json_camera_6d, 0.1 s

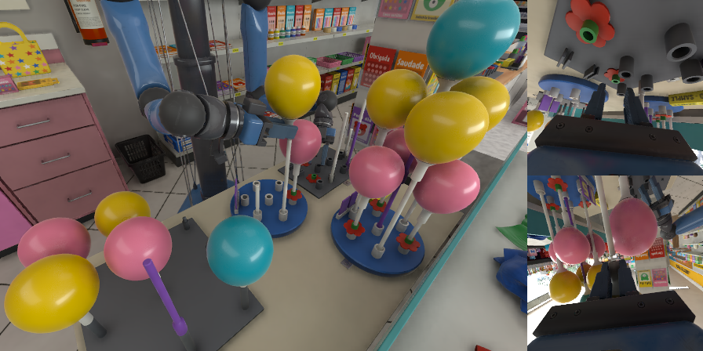R 52 -101 521, 85 1 53, -44 -56 70, 17. L 191 -50 861, -17 98 -2, 97 17 -19, 34. Base. Camera 1314, 1 -79 -62
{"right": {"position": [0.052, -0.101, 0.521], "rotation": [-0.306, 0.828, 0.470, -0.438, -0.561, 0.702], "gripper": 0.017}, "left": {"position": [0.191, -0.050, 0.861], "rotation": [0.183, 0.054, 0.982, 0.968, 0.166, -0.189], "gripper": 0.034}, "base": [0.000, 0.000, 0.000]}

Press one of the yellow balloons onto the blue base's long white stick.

{"right": {"position": [0.057, -0.102, 0.523], "rotation": [-0.302, 0.833, 0.464, -0.458, -0.554, 0.695], "gripper": 0.000}, "left": {"position": [0.190, -0.050, 0.860], "rotation": [0.183, 0.055, 0.982, 0.968, 0.166, -0.190], "gripper": 0.034}, "base": [0.000, 0.000, 0.000]}
